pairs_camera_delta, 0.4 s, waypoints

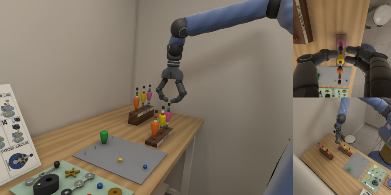R 119 21 963, -7 97 22, 88 16 -45, 17, tips 0 -21 161, 15 18 160, -15 18 160. Base. Camera 393, 7 -97 -22

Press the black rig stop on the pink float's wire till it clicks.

position x=-4 y=+17 z=+5 grip=-1 thumb thumb_x=+0 thumb_y=+1 thumb_z=-1 index index_x=+0 index_y=+0 index_z=+0 middle middle_x=+0 middle_y=+0 middle_z=+0 | base forward=+0 left=+0 turn_left=+0.0
